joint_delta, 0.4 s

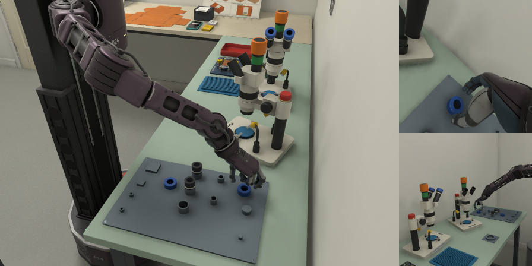R joints 85 45 -121 70 67 -26 49, 616 -289 41, 0 0 -100, 100 0 0, 49, tips 13 8 105, 20 70 106, 5 71 105, -8 34 55, -18 33 50. Torso joints 687. Base. Camera 673 -917 651, -23 78 -59, 96 29 0

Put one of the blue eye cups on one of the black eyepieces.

R464484509469471522519501t500500500i500500500m500500500r500500500l500500500 B500500500
